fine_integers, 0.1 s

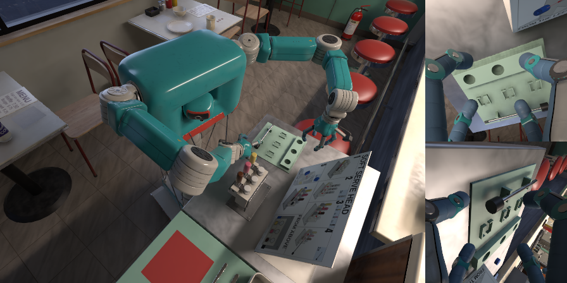R 269 133 923, -6 81 -58, 47 54 70, 74, tips 0 -43 123, 44 0 123, 0 44 123, -44 0 123. L 452 295 1014, 0 -1 -100, 61 -80 1, 65, tips 0 39 123, 39 0 123, 0 -39 123, -39 0 123. Base. Camera 578 -403 1699, -44 43 -79, 66 75 4
26919,13269,92251,-5814,-25058,-12618,7380,0,-4349,12295,4371,0,12273,0,4371,12273,-4373,0,12272,45248,29532,101381,29694,10023,-89,6515,0,3942,12328,3945,0,12324,0,-3913,12312,-3944,0,12324,0,0,0

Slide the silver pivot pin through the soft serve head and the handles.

27789,14750,91410,-5751,-25115,-12710,7427,0,-4372,12296,4409,0,12275,0,4409,12275,-4411,0,12274,48402,32430,99628,26749,16319,-67,6505,0,3907,12273,3998,0,12316,0,-3921,12274,-3936,0,12326,14,0,-2
